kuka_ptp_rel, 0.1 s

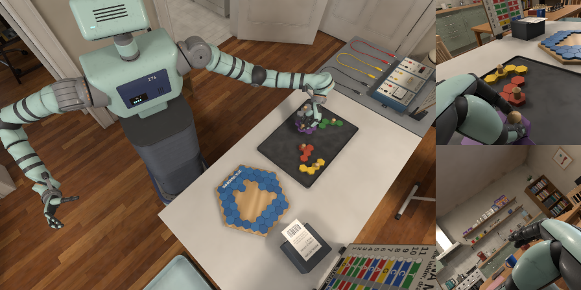R joints -37 67 1 109 32 56 80, 336 -421 147, 58 80 13, 77 -59 22, 81, tips 13 -10 103, 18 89 104, 3 90 105. L joints 23 52 35 52 118 -118 7, 426 561 62, -9 -58 -81, -99 14 0, 3, tips 13 -28 104, 13 -50 105, 5 -37 56. Torso joints 246. Base. Camera 795 -47 930, -47 22 -85, 48 87 -4

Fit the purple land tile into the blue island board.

L: PTP_REL {A1 -0.11, A2 0.08, A3 0.00, A4 0.29, A5 0.22, A6 -0.11, A7 0.32}
L: GRIP(0.0)
